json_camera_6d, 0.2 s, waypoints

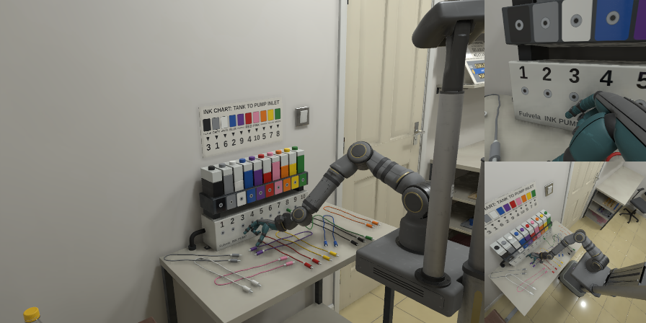R 36 297 1388, -67 74 -9, -53 -38 76, 51, tips 12 -4 104, 13 82 105, 5 36 62. Base. Camera 696, -5 -96 -26
{"arm": {"position": [0.036, 0.297, 1.388], "rotation": [-0.528, -0.554, -0.643, -0.527, -0.380, 0.760], "gripper": 0.051, "thumb": [0.012, -0.004, 0.104], "index": [0.013, 0.082, 0.105], "middle": [0.005, 0.036, 0.062]}, "base": [0.000, 0.000, 0.000]}

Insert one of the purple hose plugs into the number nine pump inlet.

{"arm": {"position": [0.037, 0.305, 1.391], "rotation": [-0.529, -0.555, -0.643, -0.527, -0.379, 0.761], "gripper": 0.051, "thumb": [0.013, -0.004, 0.104], "index": [0.012, 0.082, 0.105], "middle": [0.005, 0.037, 0.062]}, "base": [0.000, 0.000, 0.000]}
